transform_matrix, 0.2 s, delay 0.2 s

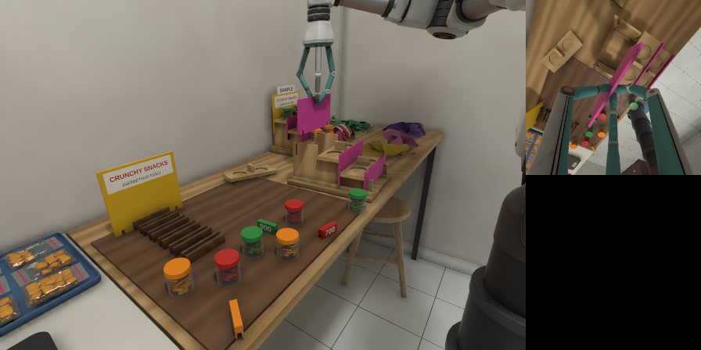R 498 -322 271, 1 0 -100, -100 -5 -1, 2, tips 0 -11 199, 4 3 198, -5 3 197. Base. Camera 73 414 370, 62 -70 -36, -76 -65 -6
matrix: 0.047 -0.999 0.008 0.498 -0.999 -0.047 0.003 -0.322 -0.003 -0.008 -1.000 0.271; gripper: 0.002; thumb: 0.000 -0.011 0.199; index: 0.004 0.003 0.198; middle: -0.005 0.003 0.197
base: 0.000 0.000 0.000

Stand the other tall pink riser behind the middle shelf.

matrix: 0.058 -0.998 0.006 0.484 -0.998 -0.058 -0.001 -0.389 0.001 -0.006 -1.000 0.235; gripper: 0.006; thumb: 0.000 0.005 0.193; index: -0.004 -0.011 0.192; middle: 0.003 -0.009 0.192
